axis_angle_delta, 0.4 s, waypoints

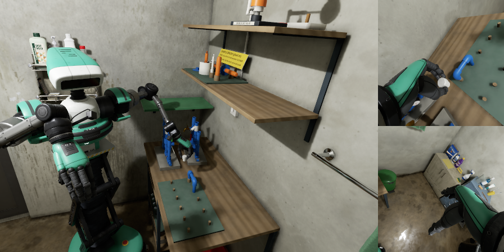R 535 -206 501, 0 0 -100, 100 0 0, 96, tips 15 -12 123, 21 106 124, 4 106 125, -13 107 122, -28 104 102. L 306 482 188, 0 1 -100, -80 -60 0, 22, tips 15 -27 125, 24 -63 125, 6 -65 125, -10 -43 56, -22 -42 51. Base. Camera 1086 -368 939, -61 68 -42, 72 69 7

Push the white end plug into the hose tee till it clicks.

right position: 0.0 0.0 0.0
left position: -3.9 8.4 5.5; rotation: -0.08 -0.01 -1.00 1.2; gripper: 0.7; thumb: 0.1 -1.5 -0.4; index: -0.2 0.9 -0.3; middle: 0.0 0.7 -0.2; ring: 0.0 0.0 0.0; little: 0.0 0.0 0.0
base: 0.0 0.0 0.0
